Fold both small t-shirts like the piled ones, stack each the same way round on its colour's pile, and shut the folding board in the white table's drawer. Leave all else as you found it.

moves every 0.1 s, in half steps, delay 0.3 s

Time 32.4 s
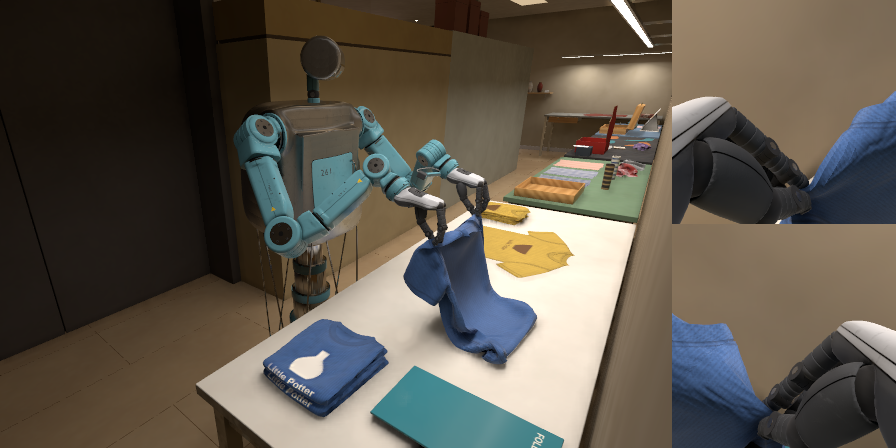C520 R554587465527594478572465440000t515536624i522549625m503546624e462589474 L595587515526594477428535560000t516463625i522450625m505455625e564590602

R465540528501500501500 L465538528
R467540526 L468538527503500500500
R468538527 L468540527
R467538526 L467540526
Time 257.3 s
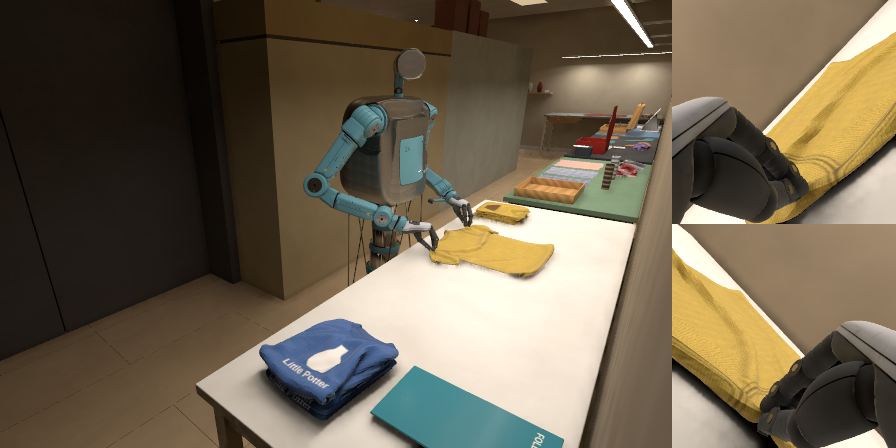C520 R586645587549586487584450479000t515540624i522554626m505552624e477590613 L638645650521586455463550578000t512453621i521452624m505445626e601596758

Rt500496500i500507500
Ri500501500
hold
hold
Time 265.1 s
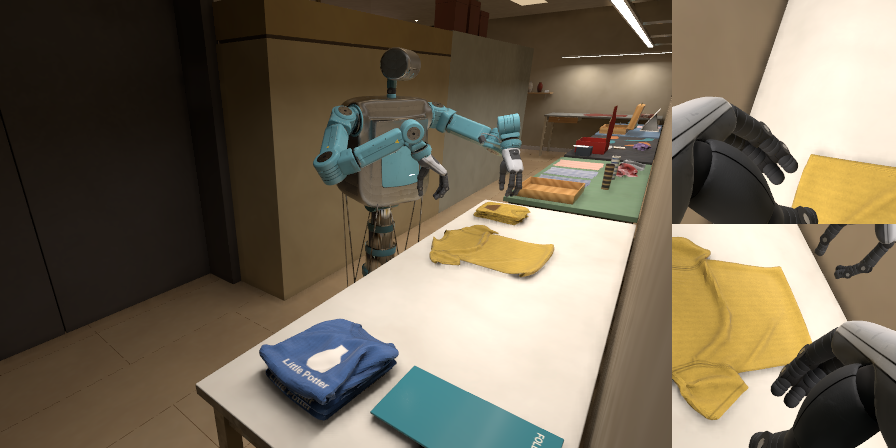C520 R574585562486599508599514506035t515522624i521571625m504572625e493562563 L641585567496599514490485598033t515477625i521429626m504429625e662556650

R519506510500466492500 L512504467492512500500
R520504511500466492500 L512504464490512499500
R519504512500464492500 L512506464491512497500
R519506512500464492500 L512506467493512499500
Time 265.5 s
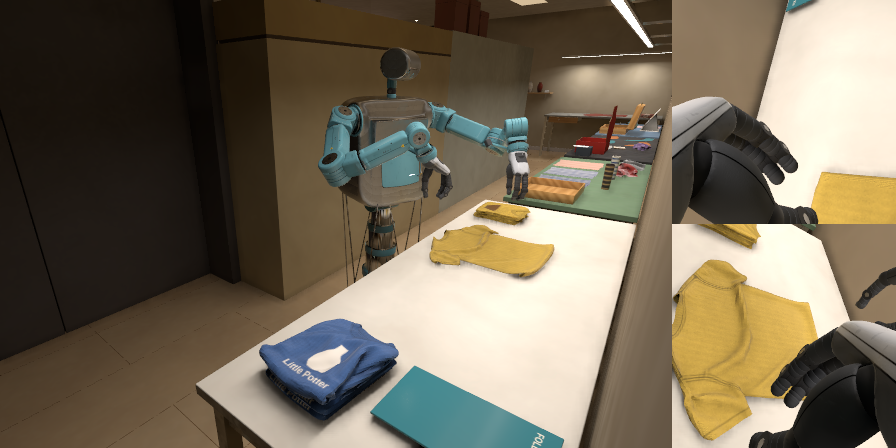C520 R578586565490599504594508532035t515522624i521571625m504572625e497564564 L643586560498599510500490600033t515477625i521429626m504429625e659555647

R517506511498466493500 L512504467493512499500
R516504510498470493500 L509504470493512499500
R513504507498474493500 L509504476493510499500
R510504507499480496500 L507504481496508499500
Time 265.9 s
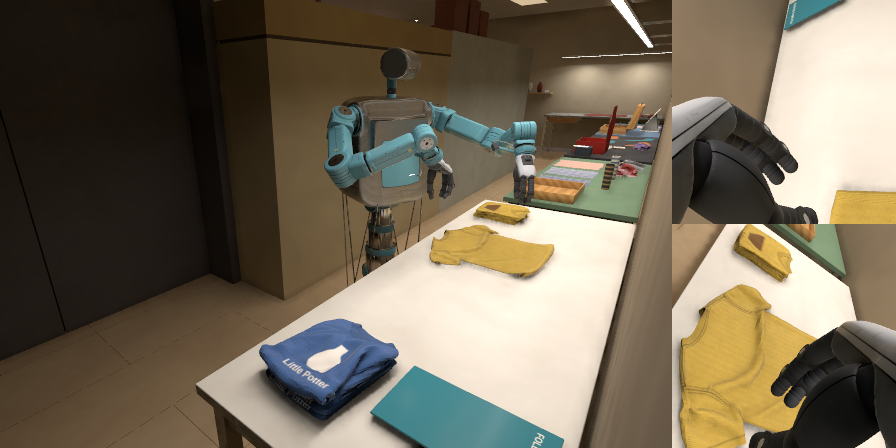C520 R583588568496600501581503558035t515522624i521571625m504572625e503564564 L646587551499600504510496599033t515477625i521429626m504429625e656554643

R507502504500486497500 L505502486
R504500501501492499500 L503500491497502500500
hold
R500500500 L501502501500500500500
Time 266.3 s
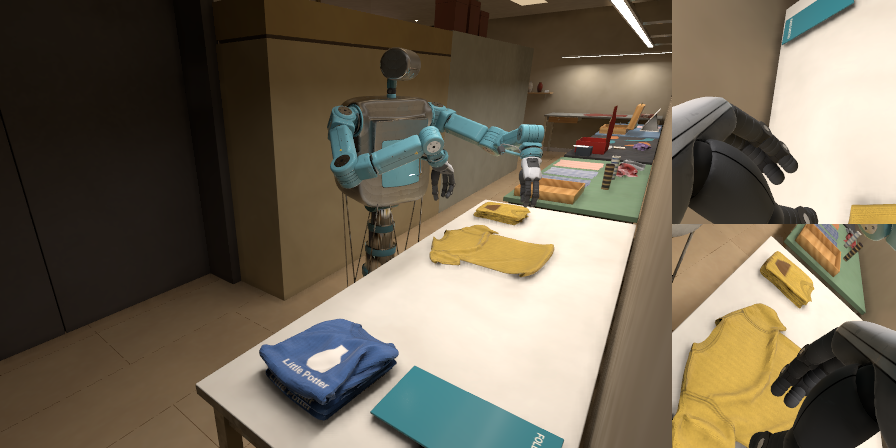C520 R585588569500600500572500570035t515522624i521571625m504572625e506565564 L648588547500600501516499599033t515477625i521429626m504429625e654553640

hold
R500502500
R500508500e500508500 L500508500e499510499
R500520500e501524499 L500520500e497530497
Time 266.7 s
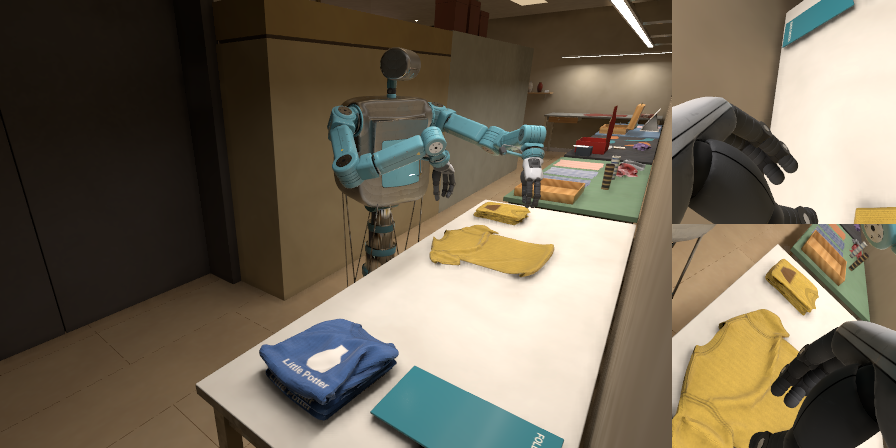C520 R586588569500600500570500571035t515522624i521571625m504572625e507565564 L648588547500600500516500599033t515477625i521429626m504429625e654553640

R500534500e504542499 L500536500e499548496
R501546499e504552499 L501546499e499558496
R501550499e503554497 L501552499e499560496
R500548500e501552496 L499550499e501558496
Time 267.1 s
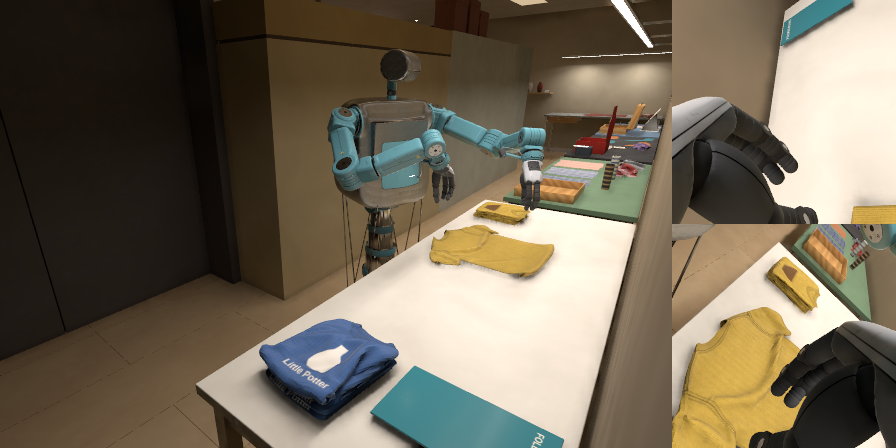C520 R585593569500600500570500571035t515522624i521571625m504572625e507569564 L648593547500600500517500599033t515477625i521429626m504429625e653559640

R500544500e503550494 L499544499501500501500e504554496
R500542500e501548493 L500542500e506554494
R500540500e503548491 L500540500e506554497
R500542500e503550494 L500544500e506556497
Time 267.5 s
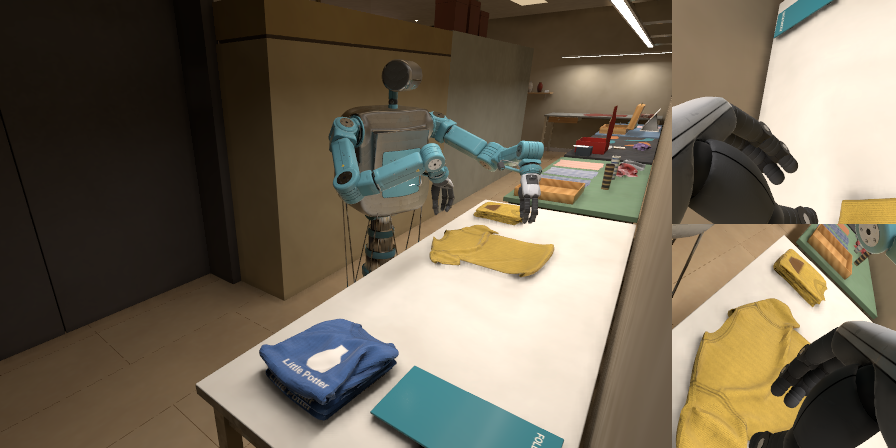C520 R586603569500600500570500571035t515522624i521571625m504572625e507581563 L648604546500600500516500599033t515477625i521429626m504429625e654572639

R499544499e503550494 L501544501e506556497
R500542500e503548491 L500542500e506554497
R500538500e503546491 L500538500e507552496
R500538500e503544491 L500538500e507552496
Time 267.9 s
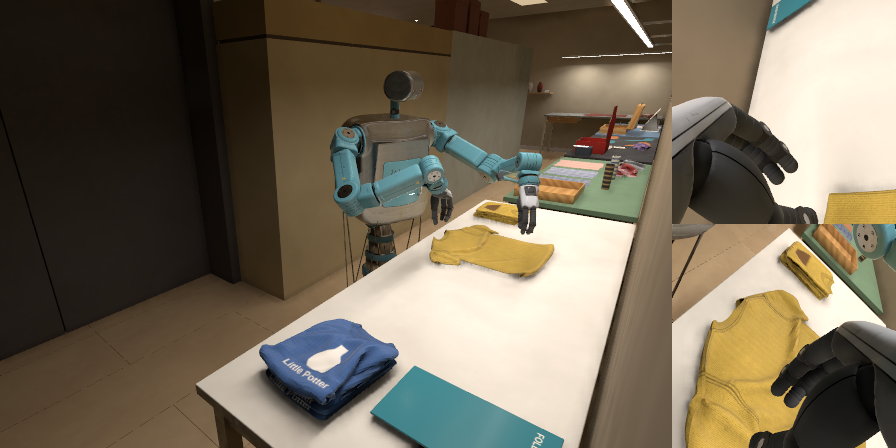C520 R586612569500600500570500571035t515522624i521571625m504572625e507592562 L648613546499600501517499599033t515477625i521429626m504429625e655584638

R500538500e501544490 L500538500e507552496
R500538500e501546490 L500538500e507554496
R500534500e504546490 L500532500e508552494
R500522500e505536489 L500520500499500499500e507544493
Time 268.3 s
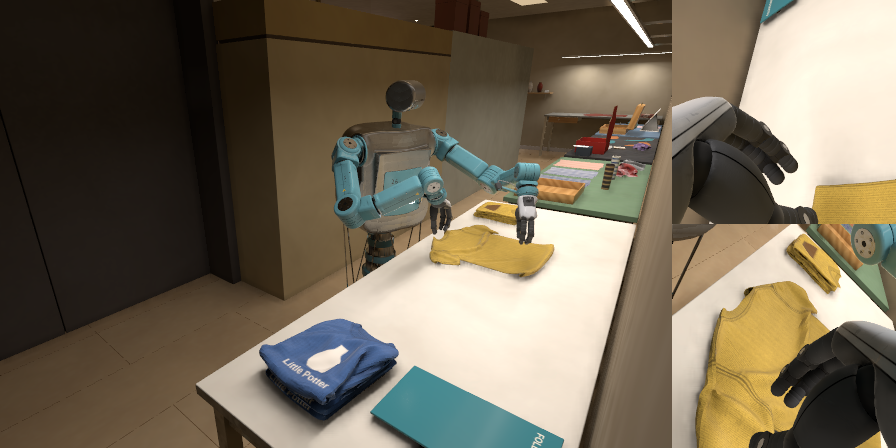C520 R586621569500600500570500571035t515522624i521571625m504572625e508602560 L648621546499600501516500599033t515477625i521429626m504429625e656595637

R499508501 Le501524496
L499498501
hold
hold
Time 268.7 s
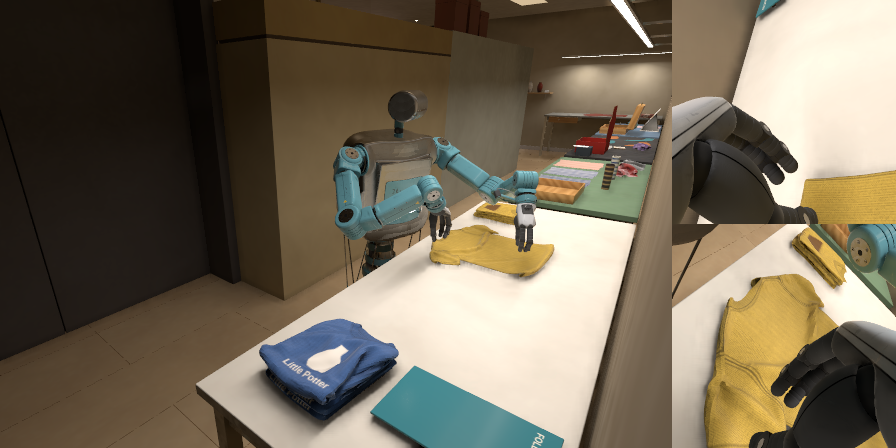C520 R586626569500600500570500571035t515522624i521571625m504572625e508609558 L648626546500600500516500599033t515477625i521429626m504429625e658604636

hold
R501508499 L501510496500504500500
R501516499500498500500 L500516492500508500500
R500524497501496499500 L498524484500514500500
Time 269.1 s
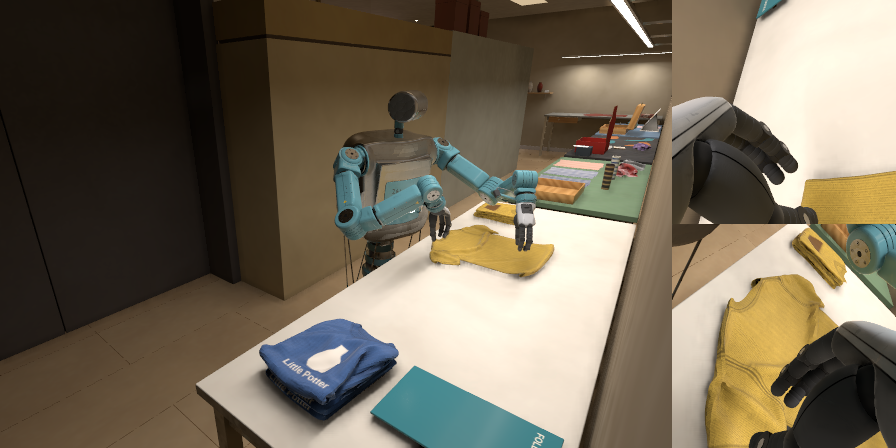C520 R585626569500600500570500571035t515522624i521571625m504572625e508609558 L648626547500600500517500599033t515477625i521429626m504429625e657604636

R499532496 L498530479500518500500
R500538494501496499500 L498538476500522500500
R501542493503494497500 L500542475500526500500
R501546496 L500546477500522500500
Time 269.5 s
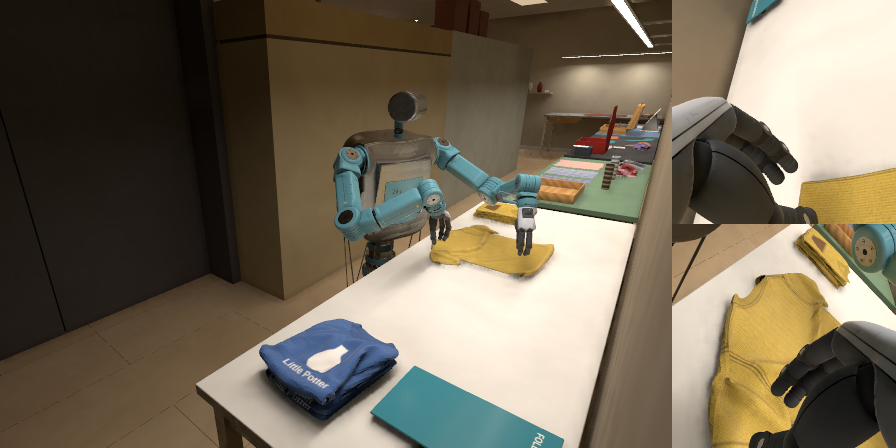C520 R585630568501600501569499572035t515522624i521571625m504572625e507611559 L648630544500600500526500597033t515477625i521429626m504429625e656603634

R500546497501498499500 L498546482500516500500
R500544497 L498544490
R500540497 L500540494
R500532500 L500534497
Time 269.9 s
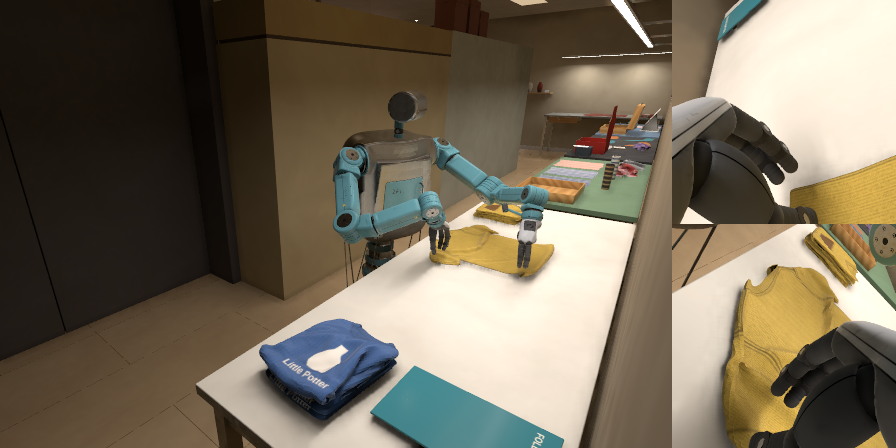C520 R586640567502600503567497574035t515522624i521571625m504572625e506614562 L648640539500600500541500591033t515477625i521429626m504429625e651601629

R500524500 L499526499
R500516500 L500518500
R500512500 L500512500
hold
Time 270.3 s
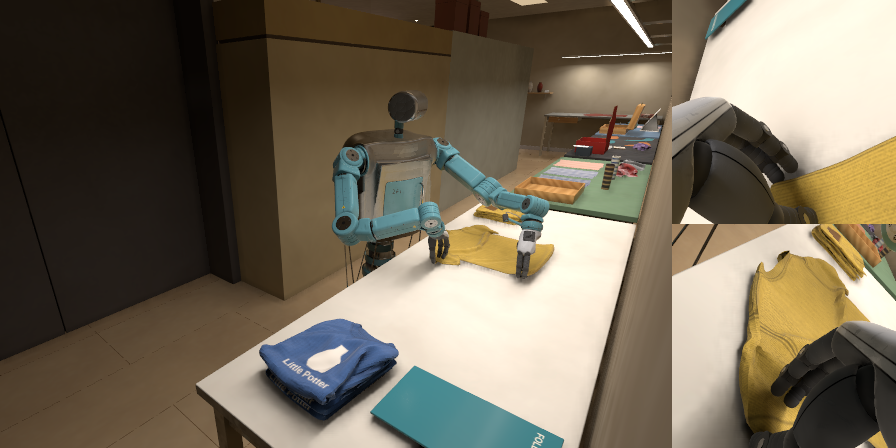C520 R586647567502600503567497575035t515522624i521571625m504572625e505616563 L648647538500600500542500591033t515477625i521429626m504429625e649603629

Lt501500500
Rm500499500
Lt501499500
Rt500503500i500499500m500497500 Lt501497500i500505500m500503500
R501506501t500505500i500496500m500495500 L501508501t501495500i500507500m500505500
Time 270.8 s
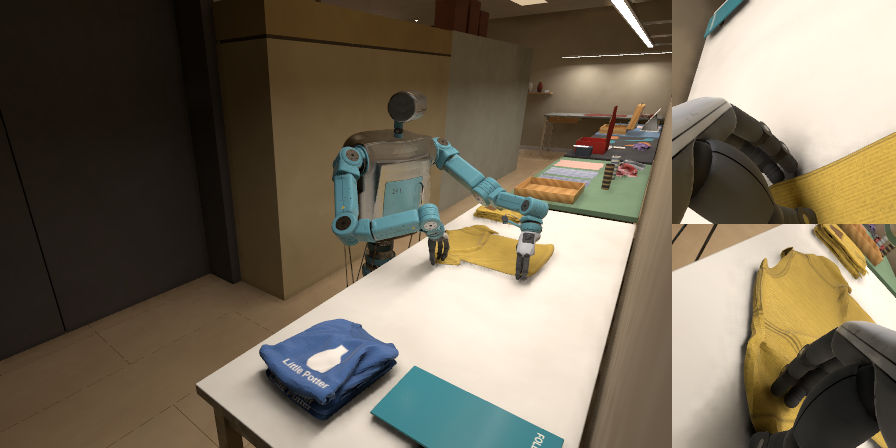C520 R586648567502600502567497575034t515522624i521571625m504571625e505617564 L648647538500600500542500591033t514477624i521429626m504429625e649603628

R503506503m500495500 L501508504i500507500m500505500
Rt500506500m500495500 L501510504t501495500i500507500m500505500
R503508503t500506500i500497501m500495500 L501510504t501495500i500507500m500505500
R503508503t500507500i500497501m500495500 Lt501495500i500507500m500505500
R504508504t500507499i500496500m500495500 L503510503t501494500i500507500m500505500
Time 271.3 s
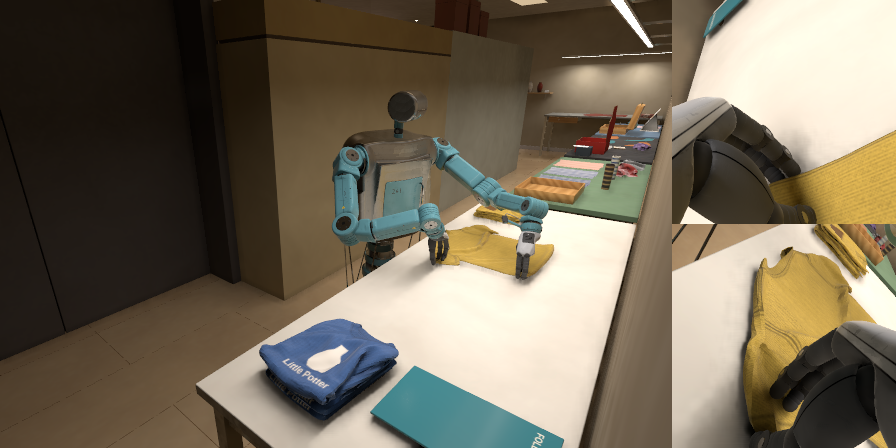C520 R586647567502600502567497575029t515523625i521567625m504566625e505617564 L648647538500600500542500591023t514474625i521437626m504435625e649603629

Rt500508499i500494500m500495500 L503510503t501494500i500508500m500506500
R503508503t500508499i500494500m500495500 L501510504t501493500i500508499m500506500
R503508503i500494500m500495500 L501510504t500498499i500508498m500506499
R501508501t500505500i500494500m500495500 Lm500506499
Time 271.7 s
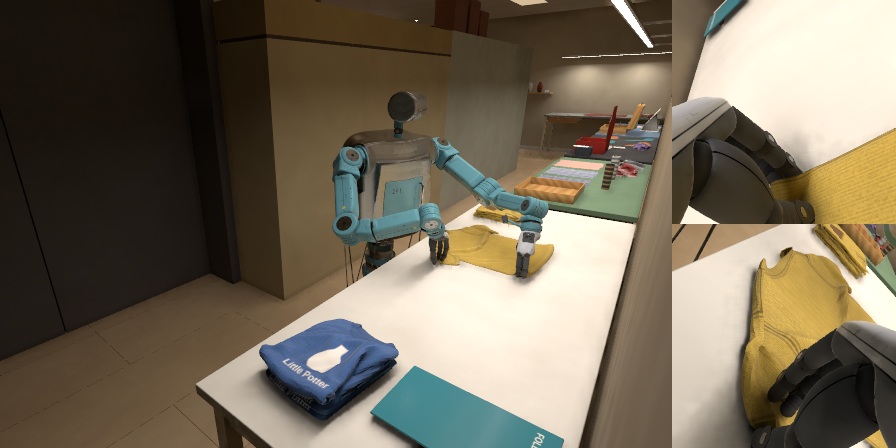C520 R587647568502600502567497575019t515528625i521563626m504560625e506617564 L648647539500600500542500591013t515471625i521445626m504441626e650604629

R500508500t500504500i500494500m500495500 L503510503m500505500
R500508500t500504500i500493500m500495500 Lm500504500
Rt500505500i500493499m500495500 L503508503m500505500
Rt500505500i500492498m500495500 Lt501495499i500502499m500502499
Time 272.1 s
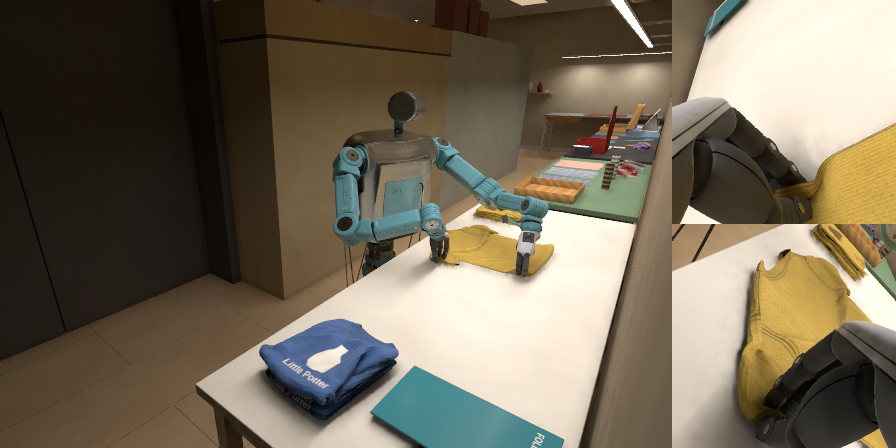C520 R587647569503600503566496575006t515535624i521557626m504554625e506617564 L648647539500600500542500591003t514469624i521453625m504448625e650604630

R497508497t500505500i500493498m500495500 Lt502482495i499510496m500505497
Rt500507500i500498500 Lt504471489i498517492m501508495
Rt501514495i499490496m500495497 L501508501t504468487i497519490m501510495
Rt502527489i498482492m501491495 Lt504468486i496520489m501511494
